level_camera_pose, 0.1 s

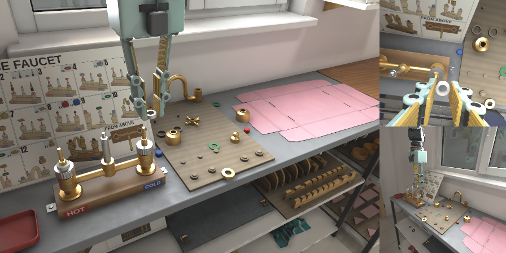R -71 310 531, 1 100 1, 88 -1 48, 25. Camera 1303, 3 56 83, 100 -5 0
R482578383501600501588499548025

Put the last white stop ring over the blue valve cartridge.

R479579382500600500588500548019
